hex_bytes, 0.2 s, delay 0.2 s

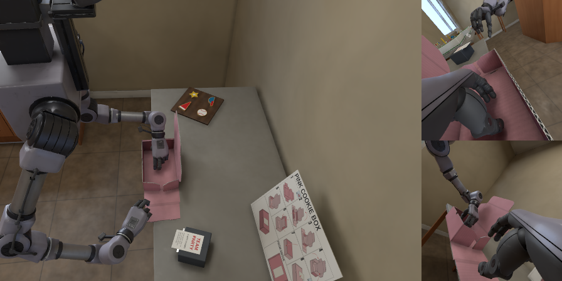R -184 1152 579, 25 74 62, 28 -67 69, 52, tips 15 13 125, 24 80 125, 5 80 125, -11 40 66, -27 37 60. L -171 1227 878, -10 99 -7, -27 5 96, 42, tips 15 -19 124, 23 -75 125, 5 -75 125, -11 -40 67, -27 -38 60. Base. Camera 1252, 6 76 65, 100 -8 0

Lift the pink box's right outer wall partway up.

80080080080080080075A80080080080080080080080080080080080080080080076B85F8007F773B80E910800800800800800800800800800800800800800800800800800800
